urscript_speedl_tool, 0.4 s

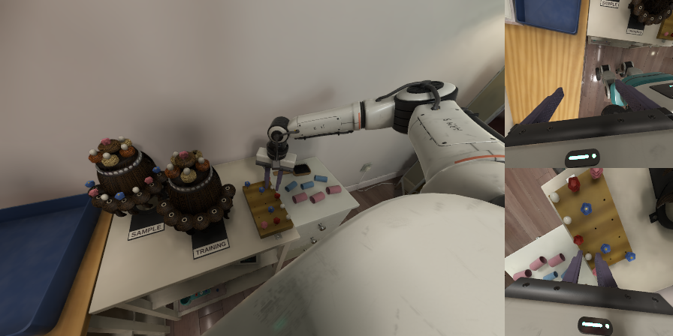R 79 534 432, -1 100 0, -95 -1 30, 30. L -333 88 -140, 0 100 0, 83 0 56, 128. Base. Head -34 45. Camera 600, 0 71 71, 100 0 0

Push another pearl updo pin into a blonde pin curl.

speedl(in_tool([0.000, 0.000, 0.001, 0.00, 0.00, 0.00]), a=5) # right
rq_move(248) # right
speedl(in_tool([0.000, 0.000, 0.000, 0.00, 0.00, 0.00]), a=5) # left
rq_move(0) # left
set_base([0.000, 0.000, 0.000])
set_head([0.00, 0.00])
